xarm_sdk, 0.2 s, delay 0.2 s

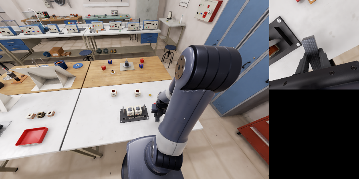R 306 -75 102, -1 0 -100, -28 -96 0, 28. Base. Head -8 48. Camera 19 142 750, 66 -9 -74, -14 -99 0
arm.set_servo_cartesian([305.6, -74.9, 102.2, 179.9, 0.3, -16.1])
arm.set_gripper_position(214)
base.move(0.0, 0.0, 0.0)
head.move(-8.0, 47.9)

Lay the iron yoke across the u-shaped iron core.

arm.set_servo_cartesian([339.9, -7.2, 179.8, 179.9, 0.3, -51.5])
arm.set_gripper_position(0)
base.move(0.0, 0.1, 0.0)
